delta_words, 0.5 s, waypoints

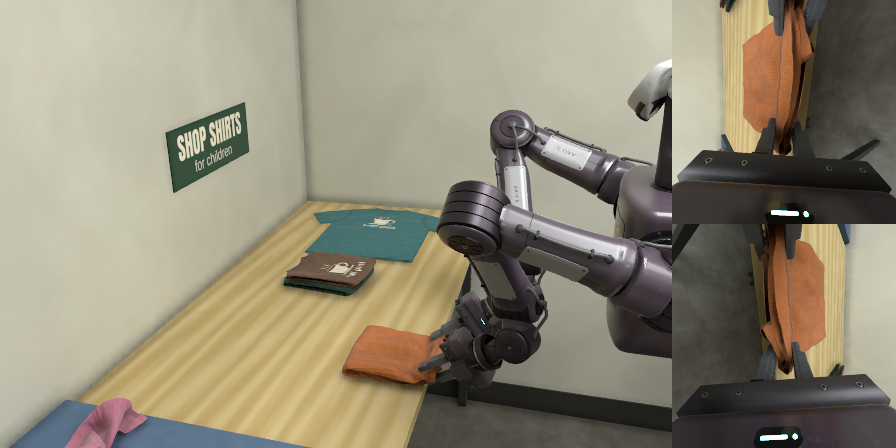R 200 735 1233, -82 56 8, -55 -82 17, 21. L 159 735 1111, -71 57 42, 55 82 -19, 21. Base. Camera 1539, -1 35 94, 100 4 0

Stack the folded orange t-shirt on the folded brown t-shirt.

R right 8 down 13 near 3 tipaway 0 close 12 L right 7 down 12 near 3 tipaway 0 close 13 B500500500
